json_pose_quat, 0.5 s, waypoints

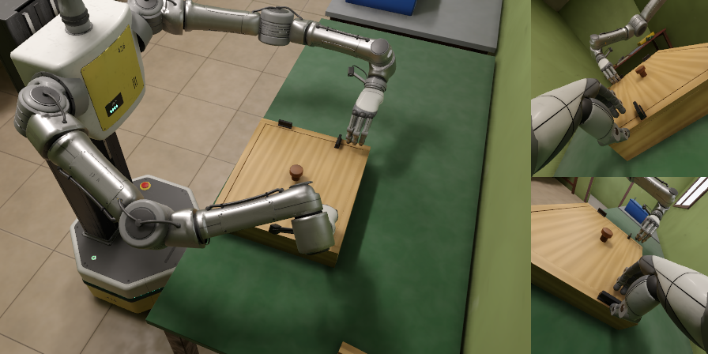R 762 -158 93, 0 7 -100, 0 100 7, 27, tips 15 31 134, 25 73 135, 6 74 135, -11 75 131. L 767 209 101, 0 -39 -92, 1 92 -39, 30, tips 15 -28 135, 25 -73 136, 7 -74 135, -11 -74 132. Base. Camera 857 -771 1064, -22 59 -77, 93 37 1
{"right": {"position": [0.762, -0.158, 0.093], "rotation": [0.002, 0.001, 0.999, 0.033], "gripper": 0.027, "thumb": [0.015, 0.031, 0.134], "index": [0.025, 0.073, 0.135], "middle": [0.006, 0.074, 0.135], "ring": [-0.011, 0.075, 0.131]}, "left": {"position": [0.767, 0.209, 0.101], "rotation": [0.001, -0.004, -0.980, 0.197], "gripper": 0.030, "thumb": [0.015, -0.028, 0.135], "index": [0.025, -0.073, 0.136], "middle": [0.007, -0.074, 0.135], "ring": [-0.011, -0.074, 0.132]}, "base": [0.000, 0.000, 0.000]}

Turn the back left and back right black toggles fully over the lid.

{"right": {"position": [0.763, -0.155, 0.094], "rotation": [0.002, 0.000, 0.999, 0.034], "gripper": 0.026, "thumb": [0.015, 0.032, 0.133], "middle": [0.006, 0.075, 0.135]}, "left": {"position": [0.770, 0.211, 0.084], "rotation": [0.000, -0.004, -0.963, 0.269]}}
